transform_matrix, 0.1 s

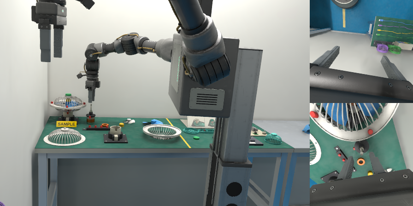R 524 -645 947, 0 0 -100, -16 -99 0, 42. L 498 392 1292, 0 0 -100, 0 100 0, 110. Base. Camera 300 1204 1368, -8 -97 -22, -100 6 7
right matrix: 0.988 -0.156 0.005 0.524 -0.156 -0.988 0.003 -0.645 0.004 -0.004 -1.000 0.947; gripper: 0.042
left matrix: -1.000 0.000 -0.001 0.498 0.000 1.000 0.000 0.392 0.001 0.000 -1.000 1.292; gripper: 0.110
base: 0.000 0.000 0.000

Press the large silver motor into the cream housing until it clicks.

right matrix: 0.988 -0.156 0.005 0.524 -0.156 -0.988 0.003 -0.645 0.004 -0.004 -1.000 0.944
left matrix: -1.000 0.000 -0.001 0.497 0.000 1.000 0.000 0.392 0.001 0.000 -1.000 1.292
